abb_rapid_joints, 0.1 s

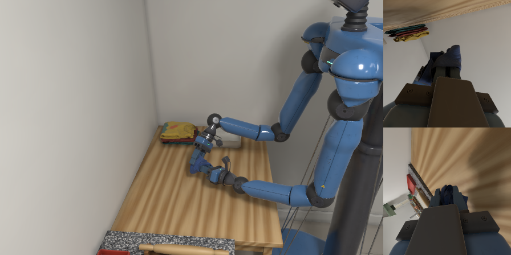R joints -3 13 95 35 -79 39, 596 -64 100, 40 58 -71, -39 -59 -71, 29. L joints -25 -2 83 143 -13 16, 568 -45 99, 84 -54 3, 50 79 36, 13. Torso joints 658. Base. Camera 422 1095 937, 13 -87 -48, -99 -13 -5
T_ROB_R: MoveAbsJ [-2.9,12.5,95.5,34.9,-79.3,39.2], vmax, fine, tool0;
T_ROB_R: g_MoveTo 29.0;
T_ROB_L: MoveAbsJ [-25.0,-2.2,83.5,142.8,-12.8,15.9], vmax, fine, tool0;
T_ROB_L: g_MoveTo 13.3;
Set_torso [658.0];
Set_base [0.0,0.0,0.0];

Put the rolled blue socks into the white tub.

T_ROB_R: MoveAbsJ [-2.9,12.4,95.6,35.0,-79.3,39.2], vmax, fine, tool0;
T_ROB_R: g_MoveTo 25.0;
T_ROB_L: MoveAbsJ [-25.0,-2.2,83.4,142.8,-12.8,15.9], vmax, fine, tool0;
T_ROB_L: g_MoveTo 14.4;
Set_base [0.0,0.2,0.0];
